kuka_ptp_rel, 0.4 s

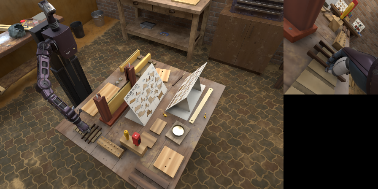R joints 68 49 -115 54 94 -11 12, 566 -388 22, 0 0 -100, 100 0 0, 3, tips 12 31 105, 21 46 106, 5 47 105, -8 34 50, -16 31 47. Torso joints 741. Base. Camera 1366 -658 1232, -41 50 -77, 83 56 -8

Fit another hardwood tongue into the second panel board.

PTP_REL {A1 4.86, A2 6.76, A3 2.06, A4 15.41, A5 -31.80, A6 -6.52, A7 29.90}
GRIP(0.0)
SET_little({little_x -0.6, little_y -0.9, little_z 0.7})
SET_torso({t1 1.2})
